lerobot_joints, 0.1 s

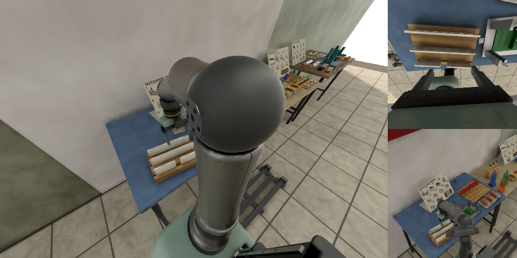R joints 43 -1 30 120 -1 69 -12, 364 -76 1010, -15 0 -99, 0 -100 0, 92. Torso joints 441. Base. Head -36 45. Camera -1 102 1456, 57 -42 -70, -59 -81 0
{"j1.pos": 42.6, "j2.pos": -1.2, "j3.pos": 30.0, "j4.pos": 119.9, "j5.pos": -1.3, "j6.pos": 69.3, "j7.pos": -12.2, "grip.pos": 84, "t1.pos": 441.1, "forward.pos": 0.0, "left.pos": 0.0, "turn_left.pos": 0.0, "pan.pos": -36.3, "tilt.pos": 44.6}

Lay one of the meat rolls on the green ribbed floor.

{"j1.pos": 42.6, "j2.pos": -1.2, "j3.pos": 30.0, "j4.pos": 119.9, "j5.pos": -1.3, "j6.pos": 69.3, "j7.pos": -12.4, "grip.pos": 84, "t1.pos": 441.1, "forward.pos": -0.1, "left.pos": -41.5, "turn_left.pos": 0.1, "pan.pos": -36.3, "tilt.pos": 44.6}
